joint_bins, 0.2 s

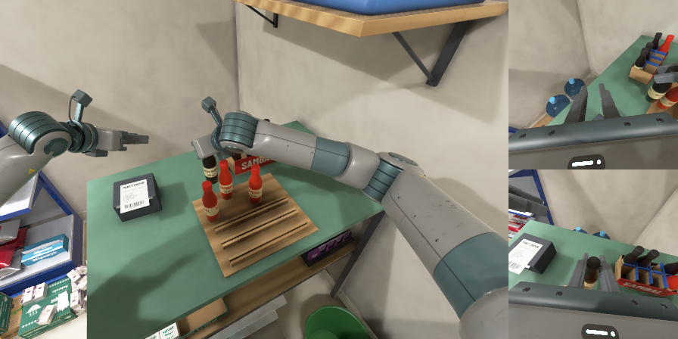R joints 70 16 -71 104 -146 74 52, 717 97 1035, 67 40 -63, 51 -86 0, 25. L joints 49 52 -37 113 -130 65 27, 739 288 1066, 77 -29 -57, -34 -94 1, 27. Torso joints 729. Base. Head -5 42. Camera 140 -4 1461, 74 -6 -67, -8 -100 0

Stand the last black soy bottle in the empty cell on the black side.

134 138 135 121 138 124 118 0 128 128 128 128 128 128 128 54 128 128 128 128 128 128
